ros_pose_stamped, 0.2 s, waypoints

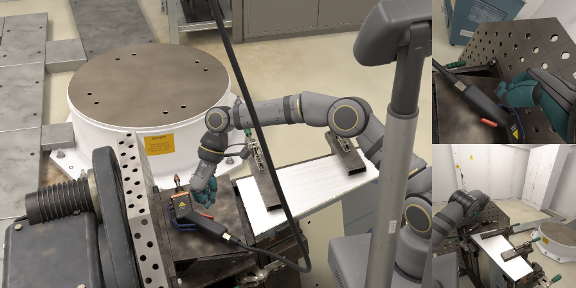R 327 452 904, 2 -14 -99, -59 80 -12, 0, tips 29 55 86, 17 36 53, 5 34 54. Camera -1010 616 2075, 80 -11 -59, -16 -99 -3
pose: {position: {x: 0.3270, y: 0.4523, z: 0.9045}, orientation: {x: 0.308, y: -0.949, z: 0.068, w: 0.014}}
gripper: {position: 0.0000}
thumb: {thumb_x: 0.0288, thumb_y: 0.0547, thumb_z: 0.0860}
index: {index_x: 0.0173, index_y: 0.0358, index_z: 0.0533}
middle: {middle_x: 0.0047, middle_y: 0.0339, middle_z: 0.0541}

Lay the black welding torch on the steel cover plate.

pose: {position: {x: 0.3143, y: 0.4566, z: 0.8907}, orientation: {x: 0.329, y: -0.941, z: 0.071, w: 0.017}}
thumb: {thumb_x: 0.0287, thumb_y: 0.0551, thumb_z: 0.0858}
index: {index_x: 0.0176, index_y: 0.0358, index_z: 0.0534}
middle: {middle_x: 0.0047, middle_y: 0.0338, middle_z: 0.0540}
